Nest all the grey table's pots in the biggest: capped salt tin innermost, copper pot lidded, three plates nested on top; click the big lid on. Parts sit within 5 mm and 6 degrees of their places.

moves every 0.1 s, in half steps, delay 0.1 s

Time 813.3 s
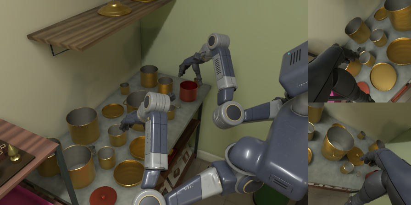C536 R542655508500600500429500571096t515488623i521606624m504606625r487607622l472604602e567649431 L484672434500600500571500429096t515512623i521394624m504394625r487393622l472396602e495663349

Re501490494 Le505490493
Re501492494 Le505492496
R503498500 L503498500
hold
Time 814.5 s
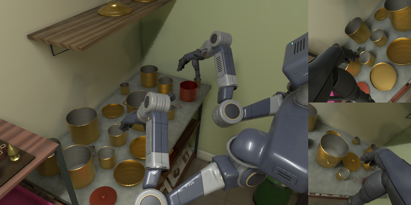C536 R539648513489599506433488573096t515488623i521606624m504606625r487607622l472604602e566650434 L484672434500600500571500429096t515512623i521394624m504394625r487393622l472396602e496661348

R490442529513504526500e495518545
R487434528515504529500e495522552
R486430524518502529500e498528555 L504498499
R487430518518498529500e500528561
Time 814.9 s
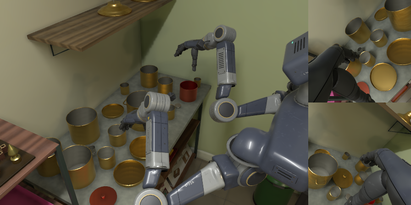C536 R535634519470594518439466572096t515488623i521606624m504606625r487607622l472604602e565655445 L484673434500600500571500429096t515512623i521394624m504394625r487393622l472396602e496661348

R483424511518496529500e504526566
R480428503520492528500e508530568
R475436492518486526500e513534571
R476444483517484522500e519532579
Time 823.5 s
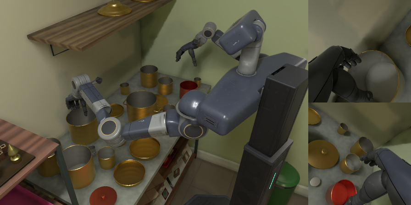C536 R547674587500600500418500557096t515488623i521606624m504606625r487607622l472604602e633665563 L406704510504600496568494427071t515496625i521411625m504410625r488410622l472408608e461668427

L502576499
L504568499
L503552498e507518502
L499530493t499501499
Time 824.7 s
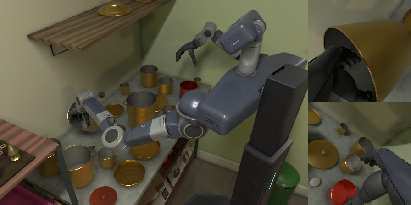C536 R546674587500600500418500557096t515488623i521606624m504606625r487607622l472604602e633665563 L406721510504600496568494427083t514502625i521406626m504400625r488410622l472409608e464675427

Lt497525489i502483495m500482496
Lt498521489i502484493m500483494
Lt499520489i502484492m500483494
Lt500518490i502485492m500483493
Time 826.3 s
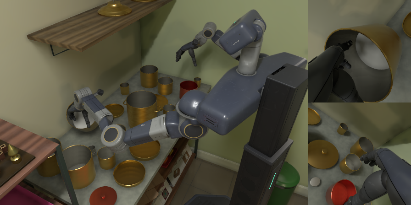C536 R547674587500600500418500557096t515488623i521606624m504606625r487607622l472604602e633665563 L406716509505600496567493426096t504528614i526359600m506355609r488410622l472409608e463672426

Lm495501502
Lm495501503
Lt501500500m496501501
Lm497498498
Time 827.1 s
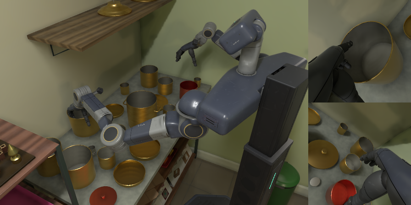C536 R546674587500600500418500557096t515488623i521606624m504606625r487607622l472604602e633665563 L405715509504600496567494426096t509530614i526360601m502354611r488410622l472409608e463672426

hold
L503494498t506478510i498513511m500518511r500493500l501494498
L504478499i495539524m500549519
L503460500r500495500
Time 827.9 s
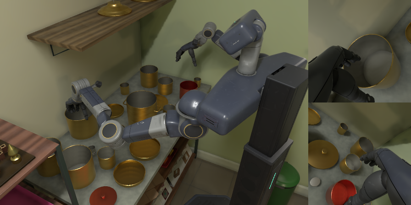C536 R546674586500600500418500557096t515488623i521606624m504606625r487607622l472604602e633665563 L404702511504600496568495427087t515504624i521404627m504399625r488403622l473403606e461665431

L486486550
L489494537i500496498
L495498517500500503500i500496498
Lt500498500i500492498m500501500
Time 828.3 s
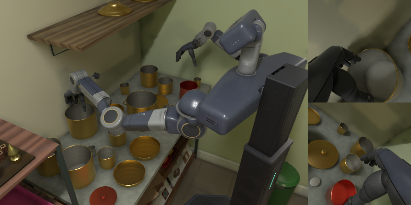C536 R546674587500600500418500557096t515488623i521606624m504606625r487607622l472604602e633665563 L401700520504600496568494427084t515503624i521405627m504403625r488403622l473403606e462661441

Lt500493501i500495499m500502500
Lt500501500m500501500
L502500499i500501499
Lt500503499i500502499r500501500
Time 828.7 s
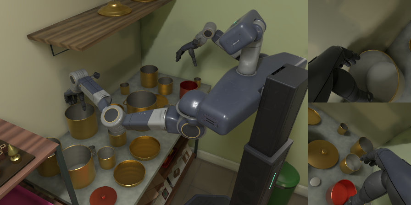C536 R546674587500600500418500557096t515488623i521606624m504606625r487607622l472604602e633665563 L401700520503600496568495427084t515501625i521401626m504404625r488403622l473403606e462661441

L503512500t500496500i500510499m500505500r500505500l500504502e501500502
L503534500i500504500
L502558499502500499500t500495500i500505500m500505500r500505500l500504502
L504576499t500495500m500501500
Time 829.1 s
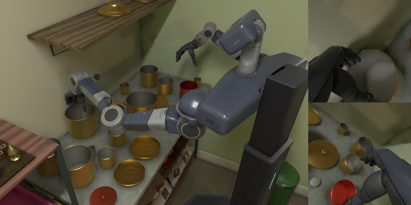C536 R547674587500600500418500557096t515488623i521606624m504606625r487607622l472604602e633665563 L401705521504600496568494427075t515498625i521407625m504409625r488408622l473406608e463664441

L504578499t500487500i500508500m500503500l500502501
L502566499t500497500i500502500m500502500
L502540499t500503500m500501500
L503514498m500499500
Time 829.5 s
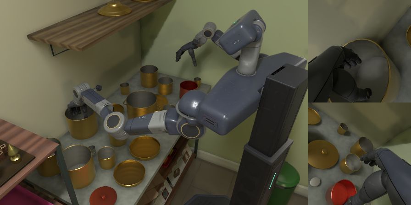C536 R546674587500600500418500557096t515488623i521606624m504606625r487607622l472604602e633665563 L401721521504600496567494426064t515490625i521412625m504411625r488410622l473409608e465671441

hold
L500498497
hold
Lt499503500i500497500m500497500
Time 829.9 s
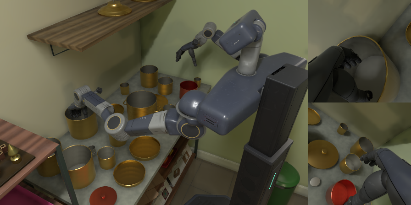C536 R546674587500600500418500557096t515488623i521606624m504606625r487607622l472604602e633665563 L401722521504600496568494426070t515495625i521411625m504411625r488410622l473409608e465671441

Lt497515499i500497501m500485500
Lt496520497i501483497m500482499
Lt497523493i502483496m501482498
Lt497521490i503483495m501482496
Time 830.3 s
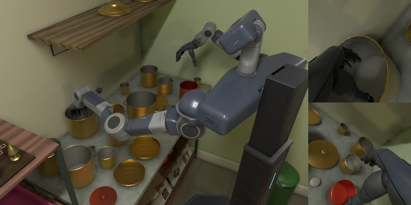C536 R546674587500600500418500557096t515488623i521606624m504606625r487607622l472604602e633665563 L401722521504600496568495426096t512512623i521400624m504395625r488410622l473409608e465671441

Lt498517491i502483493m500483494
Lt498515491i502484492m500483493
Lt496513492i501486492m499483493
Lt493515490i501486491m499483493
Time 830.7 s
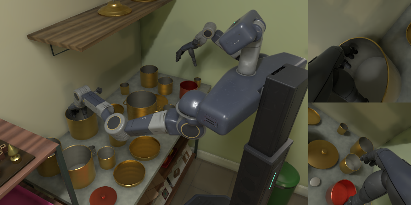C536 R546674587500600500418500557096t515488623i521606624m504606625r487607622l472604602e633665563 L401722521504600496568495426096t509518620i524381618m505385623r488410622l473409608e465671441

Lt493516488i502485490m498483492
Lt494516489m498483492
Lt497517489i503485489m498483491
Lt502518492i504486490m499483491
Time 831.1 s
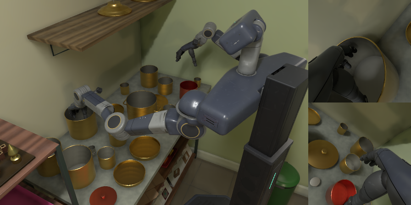C536 R546674587500600500418500557096t515488623i521606624m504606625r487607622l472604602e633665563 L402722521505600495568493427096t504514620i523378616m504378622r488410622l473409608e465671442

hold
hold
L506482498
L511468494
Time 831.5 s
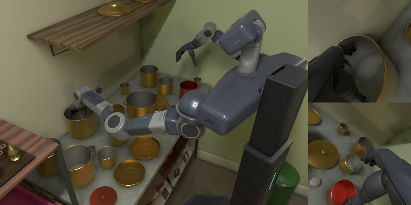C536 R546674587500600500418500557096t515488623i521606624m504606625r487607622l472604602e633665563 L402722520505600495568493427096t505511622i525375614m504373620r488410622l473409608e465671441

L511460491501500502500e492486483
L511458491e493482488
L509470495
L506484498
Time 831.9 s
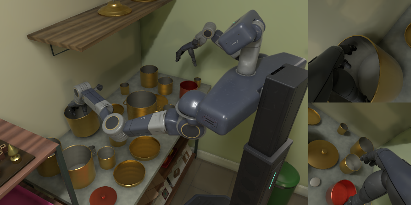C536 R546674587500600500418500557096t515488623i521606624m504606625r487607622l472604602e633665563 L403715519504600496568494427096t506510623i526374614m504372619r488410622l473409608e463668438

hold
L502494499
L504492499500502503500
L518476501t498521489i499493494m500487492
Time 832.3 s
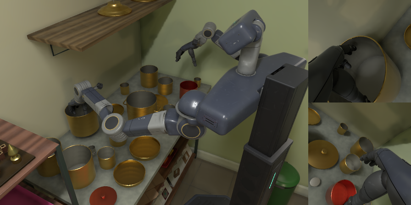C536 R546674587500600500418500557096t515488623i521606624m504606625r487607622l472604602e633665563 L403714519504600496567494426096t506511622i526374613m504371619r488410622l473409608e463668437

L532456502501504502500t499521489i498494495m501484490
L548436505501508502500t499521488i498494494m501484489
L562424507500510503500t496519488i500492492
L567428508500510503500t496504496i502491491m500495496e493476488
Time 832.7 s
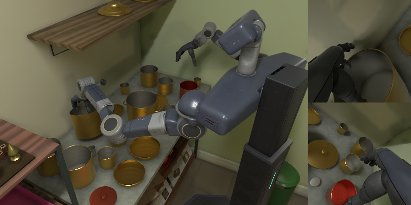C536 R547673586500600500418500557096t515488623i521606624m504606625r487607622l472604602e633665563 L413702521501600496563496423096t504532611i524366606m505355608r488410622l473409608e462666433

L564428510501510502500t499499501i502494494m499499501e492470493
L564424510501510502500t502498503m499501502e494472499
L566422509501510502500t502498503m500501502e495470504
L570426511501512502500e496468508
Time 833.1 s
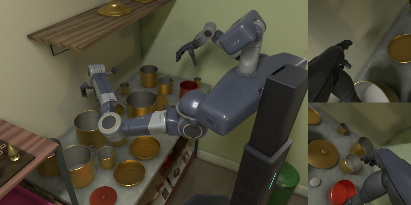C536 R546674587500600500418500557096t515488623i521606624m504606625r487607622l472604602e633665563 L426687523499600497558498419096t503530613i526360600m504355609r488410622l473409608e460660431

L576434511501512502500e497468512
L585450514498510501500t500503498
L593468518498510501500
L597486520497512500500
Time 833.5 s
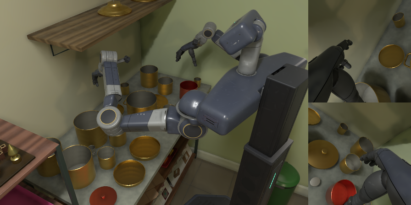C536 R546674587500600500418500557096t515488623i521606624m504606625r487607622l472604602e633665563 L443675526497600497551499414096t504528615i526360600m505354609r488410622l473409608e460655434

L597496520499512498500
L600500520499510498500e505494529
L600500520499510498500e506490533
L599498518497510500500e510494541
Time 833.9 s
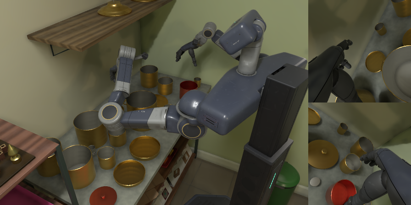C536 R546674587500600500418500557096t515488623i521606624m504606625r487607622l472604602e633665563 L465674531497600496544498410096t504529613i526360600m505354609r488410622l473409608e461654440

L593500518498510501500e512496544
L572510514500508500500e509500531
L545518508500506500500
L520512502499504498500
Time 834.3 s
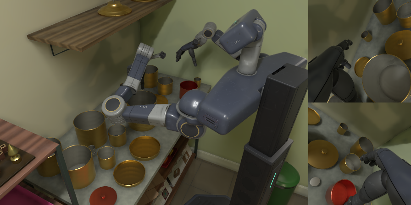C536 R547674587500600500418500557096t515488623i521606624m504606625r487607622l472604602e633665563 L483675535496600496538498407096t504529613i526360600m505354609r488410622l473409608e463654447

hold
hold
hold
hold
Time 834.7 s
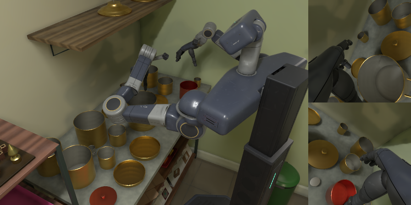C536 R547674587500600500418500557096t515488623i521606624m504606625r487607622l472604602e633665563 L484676535497600495537497407096t504529613i526360600m505354609r488410622l473409608e463654447

hold
hold
L499500496
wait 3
L483504488t511475511i496538523m499548516
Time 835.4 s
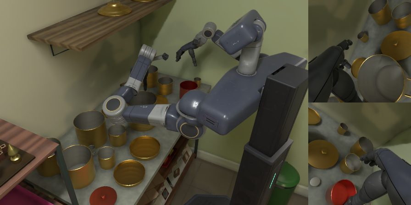C536 R547674587500600500418500557096t515488623i521606624m504606625r487607622l472604602e633665563 L484677535497600495537497407096t504529613i526360600m505354609r488410622l473409608e463654447

L459512477500496500500t511471511i495547525m499551516
L437520466500494497500i496540518
L424526459500494497500t503485502i499520505m500513501e488522440
L418530455500492497500t501498501i500507501m501500500
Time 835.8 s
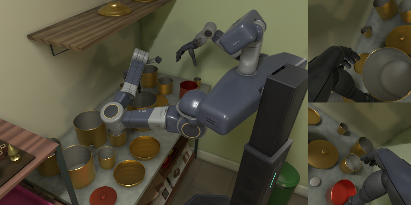C536 R547674587500600500418500557096t515488623i521606624m504606625r487607622l472604602e633665563 L471681529498600495540496408079t515500625i521407625m504405625r488410622l473409608e461658437

L417530454499492498500t500487501i500511500m500504500
L417528456499492498500t500499499i500501500m500505500
L417528456499492498500t500501499i500499500
L417528456500492497500t500502499i500499500m500501500e502516458
